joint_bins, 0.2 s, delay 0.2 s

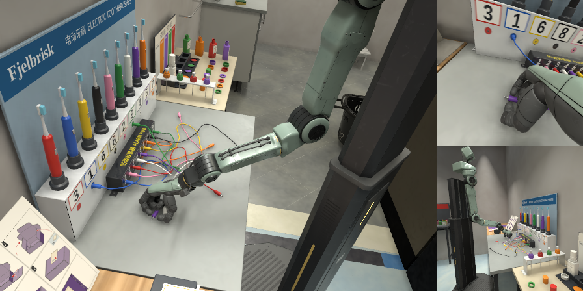R joints -68 -3 78 -23 -37 67, 284 447 -3, -14 34 -93, 93 36 -1, 10, tips 23 35 127, 24 76 129, 8 52 88, -13 48 79. Torso joints 824. Base. Camera -314 815 844, 55 -58 -60, -66 -75 11

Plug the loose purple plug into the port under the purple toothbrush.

128 128 128 128 128 128 0 128 129 128 128 128 128 128 128 126 128 128 127 128 128 128 128
